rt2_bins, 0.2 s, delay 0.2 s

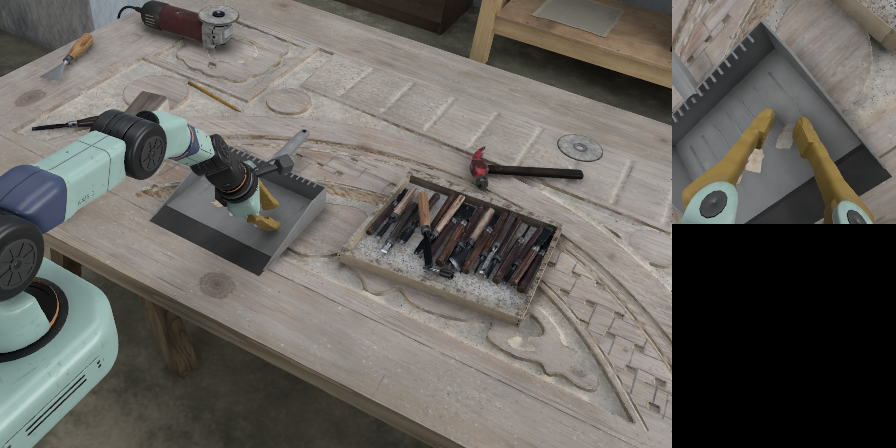R 555 6 680, 51 -14 -85, -74 -56 -36, 26. Camera -173 -496 1488, 65 33 -68, 50 -86 7

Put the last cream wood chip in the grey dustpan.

0 126 128 140 128 128 128 189
